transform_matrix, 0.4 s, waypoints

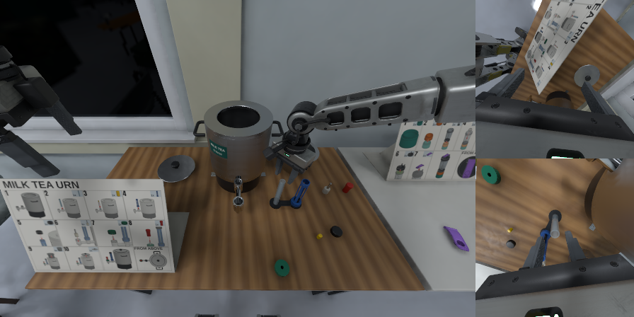R 447 -149 181, -1 0 -100, 75 66 -1, 40. L 344 331 390, 0 0 -100, 94 35 0, 110. Base. Head 0 45. Camera 121 1 583, 71 1 -71, 1 -100 0
right matrix: -0.665 0.747 -0.008 0.447 0.747 0.665 -0.001 -0.149 0.005 -0.007 -1.000 0.181; gripper: 0.040
left matrix: -0.347 0.938 -0.001 0.344 0.938 0.347 -0.004 0.331 -0.004 -0.002 -1.000 0.390; gripper: 0.110
base: 0.000 0.000 0.000
head: 0.007 0.786

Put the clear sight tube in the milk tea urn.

right matrix: -0.671 0.742 0.004 0.447 0.742 0.671 0.001 -0.150 -0.002 0.003 -1.000 0.123
head: 0.006 0.784
